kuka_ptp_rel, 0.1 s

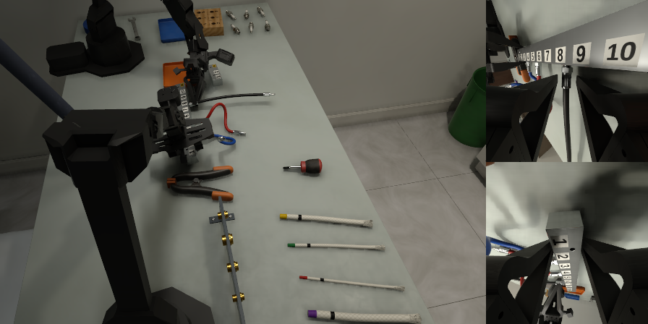R joints 73 16 115 -13 24 -1, 212 -41 22, 22 38 -90, -98 12 -18, 30. L joints 38 15 128 76 46 -42, 270 129 27, -20 -72 -66, 23 62 -75, 23. Camera 151 -651 672, 20 62 -76, 95 -32 0

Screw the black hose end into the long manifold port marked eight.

R: GRIP(25.7)
L: PTP_REL {A1 0.00, A2 0.00, A3 0.00, A4 -0.33, A5 -0.01, A6 0.54}
L: GRIP(25.2)
